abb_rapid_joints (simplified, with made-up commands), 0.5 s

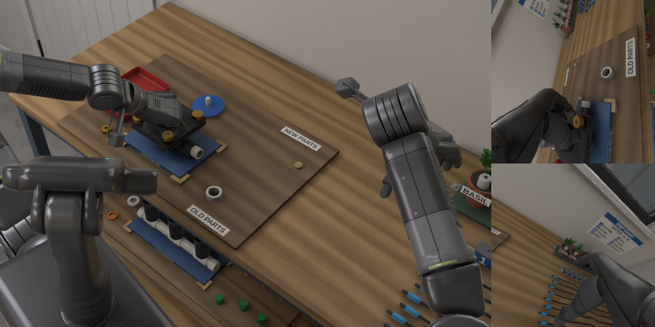R joints 117 27 -77 85 -103 96 -124, 543 -100 331, 0 0 -100, 100 0 0, 96, tips 15 -12 123, 21 106 124, 4 106 125, -13 107 122, -28 104 102. L joints 13 121 -24 123 91 -22 -9, 410 427 116, 22 31 -93, -82 58 0, 15, tips 15 -25 124, 15 -67 125, 6 -43 74, -10 -40 66, -22 -39 60. Torso joints 256. Base. Camera -90 -452 1061, 44 53 -72, 77 -64 0
T_ROB_R: MoveAbsJ [117.2,27.2,-76.8,85.4,-102.9,95.5,-123.8], v10, fine, tool0;
T_ROB_R: g_MoveTo 96.0;
T_ROB_R: Set_thumb [15.0,-12.0,123.1];
T_ROB_R: Set_index [21.1,105.6,124.2];
T_ROB_R: Set_middle [4.0,106.3,125.3];
T_ROB_R: Set_ring [-12.5,106.7,121.6];
T_ROB_R: Set_little [-28.1,104.4,102.2];
T_ROB_L: MoveAbsJ [12.5,120.9,-24.4,122.9,91.1,-21.8,-8.6], v10, fine, tool0;
T_ROB_L: g_MoveTo 15.1;
T_ROB_L: Set_thumb [15.1,-25.3,124.5];
T_ROB_L: Set_index [15.4,-67.4,125.2];
T_ROB_L: Set_middle [6.3,-43.3,73.9];
T_ROB_L: Set_ring [-9.9,-40.5,66.1];
T_ROB_L: Set_little [-21.5,-39.1,59.8];
Set_torso [255.9];
Set_base [0.0,0.0,0.0];

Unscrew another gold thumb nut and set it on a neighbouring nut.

T_ROB_R: MoveAbsJ [117.2,27.1,-76.8,85.3,-103.0,95.5,-123.8], v10, fine, tool0;
T_ROB_L: MoveAbsJ [13.0,121.1,-24.8,123.4,91.2,-21.8,-8.5], v10, fine, tool0;
T_ROB_L: g_MoveTo 14.3;
T_ROB_L: Set_thumb [15.3,-25.7,124.4];
T_ROB_L: Set_index [15.0,-67.1,125.4];
T_ROB_L: Set_middle [6.3,-43.4,74.1];
T_ROB_L: Set_ring [-10.3,-40.4,65.8];
T_ROB_L: Set_little [-21.3,-39.1,59.9];
Set_base [-0.1,0.1,0.0];
